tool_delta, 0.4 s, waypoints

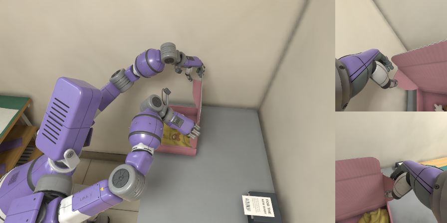R 110 763 598, 40 84 37, 75 -7 -65, 32, tips 15 23 125, 21 70 126, 4 70 125, -13 71 122. L 144 713 874, 18 97 13, -89 22 -39, 35, tips 15 -22 124, 21 -72 126, 4 -72 126, -12 -73 122. Base. Camera 1002, 1 74 67, 100 -1 0

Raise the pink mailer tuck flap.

R497501498502501494500t500500500i500500500m500499500r500500500 L501496491504495508501t500501500i500499500m500500500r500500500 B500500500
